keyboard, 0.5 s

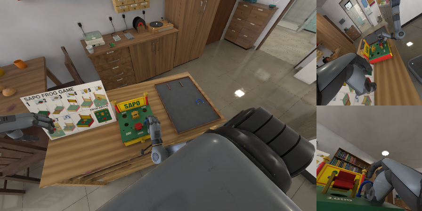R -61 623 347, -38 28 88, 20 -91 37, 5, tips 18 31 107, 25 62 109, 6 44 75, -13 40 66. L -468 440 175, 1 100 -1, -73 0 -68, 35, tips 17 -21 123, 26 -72 125, 6 -73 124, -15 -73 121. Base. Head -33 54. Camera 1597, 0 81 59, 100 0 0

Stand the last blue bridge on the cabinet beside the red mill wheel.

R> d11 r26 s24
